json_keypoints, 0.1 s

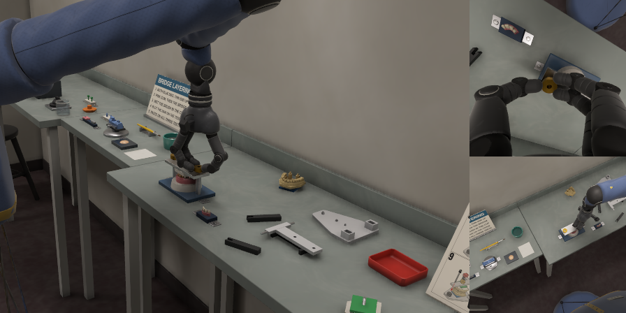R 620 -162 900, 0 0 -100, -44 90 -1, 17, tips 0 -20 158, 15 18 160, -15 20 160. Camera -22 -1300 1413, 52 78 -34, 84 -54 4
{"arm": {"points": [620.0, -161.5, 1020.4, 628.5, -178.5, 900.5, 612.3, -145.6, 900.3], "thumb": [0.0, -20.2, 157.8], "index": [15.2, 17.9, 159.6], "middle": [-15.2, 20.1, 159.6]}}

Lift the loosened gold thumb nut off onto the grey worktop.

{"arm": {"points": [620.6, -161.6, 1021.0, 629.4, -168.7, 901.0, 612.6, -154.7, 900.9], "thumb": [0.0, -15.9, 155.7], "index": [15.2, 13.9, 157.7], "middle": [-15.2, 15.5, 157.6]}}
